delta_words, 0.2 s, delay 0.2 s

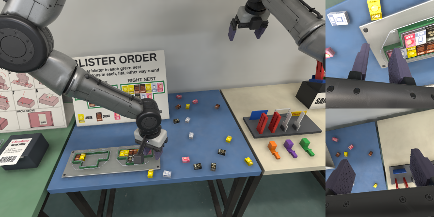R 302 252 743, -2 93 37, 100 0 6, 94. L -66 526 412, 0 100 1, -89 0 45, 35. Base. Camera 576, -4 63 78, 100 6 0

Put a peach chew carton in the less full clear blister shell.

R right 0 L right 81 down 3 near 3 ccw 17 B500500500
